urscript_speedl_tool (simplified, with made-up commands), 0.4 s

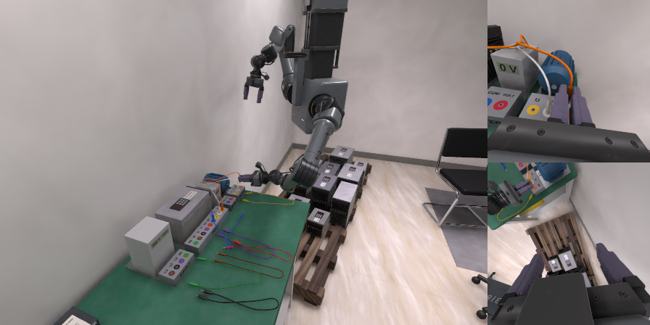R 42 334 1510, -17 98 -8, -74 -7 67, 94. L -32 713 1233, -90 22 38, 39 -1 92, 10. Base. Camera 817, -1 45 90, 100 2 0

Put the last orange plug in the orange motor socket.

right: speedl(in_tool([0.000, 0.000, 0.000, 0.00, 0.00, 0.00]), a=5)
right: rq_move(0)
left: speedl(in_tool([-0.031, 0.001, 0.006, 0.00, 0.01, 0.01]), a=5)
left: rq_move(255)
set_base([0.000, 0.000, 0.000])
